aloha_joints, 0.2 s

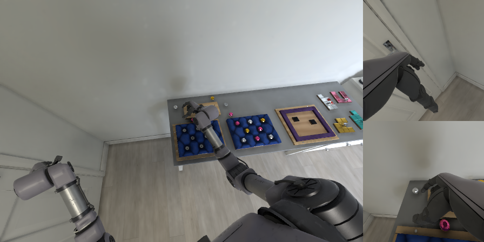R joints 7 8 98 14 -57 50, 572 -271 88, 31 56 -77, 82 -57 -9, 42, tips 15 7 124, 24 85 126, 5 43 74, -11 40 66, -27 38 60. L joints 19 15 95 -9 -79 45, 574 428 169, 15 -3 -99, -71 -70 -9, 96, tips 15 12 123, 26 -105 124, 5 -106 125, -16 -106 122, -40 -102 103. Torso joints 529. Base. Camera 214 -33 802, 39 -23 -89, -52 -85 0
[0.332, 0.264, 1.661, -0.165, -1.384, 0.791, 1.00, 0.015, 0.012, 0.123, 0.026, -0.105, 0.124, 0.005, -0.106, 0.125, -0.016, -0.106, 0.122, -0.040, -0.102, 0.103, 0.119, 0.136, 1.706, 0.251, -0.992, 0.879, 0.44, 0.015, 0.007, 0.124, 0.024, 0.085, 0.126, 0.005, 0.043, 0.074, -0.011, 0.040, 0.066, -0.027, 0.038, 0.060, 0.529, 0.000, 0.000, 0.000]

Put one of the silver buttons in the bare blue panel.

[0.332, 0.265, 1.662, -0.162, -1.385, 0.791, 1.00, 0.015, 0.012, 0.123, 0.026, -0.105, 0.124, 0.005, -0.106, 0.125, -0.016, -0.106, 0.122, -0.040, -0.102, 0.103, 0.268, 0.100, 1.461, 0.218, -0.925, 0.806, 0.29, 0.015, 0.018, 0.124, 0.023, 0.074, 0.126, 0.005, 0.043, 0.074, -0.011, 0.040, 0.066, -0.027, 0.038, 0.060, 0.529, 0.000, 0.000, 0.000]
